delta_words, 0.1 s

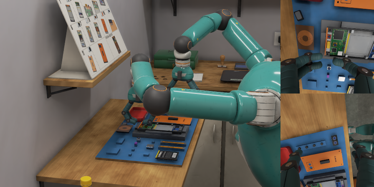R 162 620 1844, 0 100 0, 91 0 -40, 126, tips 0 -75 146, 12 74 147, -12 74 147. L -17 645 1644, -3 100 -4, 98 3 -21, 22, tips 0 21 130, 12 -18 131, -12 -19 131. Base. Camera 1602, -1 30 95, 100 2 0

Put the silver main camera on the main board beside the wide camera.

R right 0 tipaway 0t500500500i500500500m500500500 L left 4 down 2 near 41 tipnear 3 tipleft 2 close 5t500497500i500502500m500502500 B500500500
